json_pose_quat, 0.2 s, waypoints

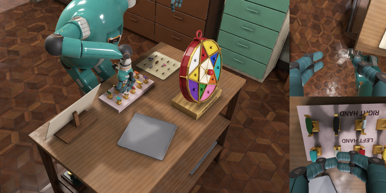R 431 -319 72, 0 0 -100, 13 99 0, 0, tips 0 -8 130, 12 6 131, -12 6 131. L 363 378 211, 0 -1 -100, 2 -100 1, 60, tips 0 39 145, 12 -38 146, -12 -38 146. Base. Camera 1063 -1255 1090, -35 64 -68, 87 50 2
{"right": {"position": [0.431, -0.319, 0.072], "rotation": [0.001, -0.067, -0.998, 0.000], "gripper": 0.000, "thumb": [0.000, -0.008, 0.130], "index": [0.012, 0.006, 0.131], "middle": [-0.012, 0.006, 0.131]}, "left": {"position": [0.363, 0.378, 0.211], "rotation": [0.004, 1.000, 0.010, 0.001], "gripper": 0.060, "thumb": [0.000, 0.039, 0.145], "index": [0.012, -0.038, 0.146], "middle": [-0.012, -0.038, 0.146]}, "base": [0.000, 0.000, 0.000]}

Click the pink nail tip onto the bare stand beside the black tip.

{"right": {"position": [0.430, -0.317, 0.093], "rotation": [0.000, 0.032, -0.999, -0.006], "gripper": 0.053, "thumb": [0.000, -0.038, 0.137], "index": [0.012, 0.035, 0.138], "middle": [-0.012, 0.035, 0.138]}, "left": {"position": [0.362, 0.379, 0.211], "middle": [-0.012, -0.039, 0.146]}}
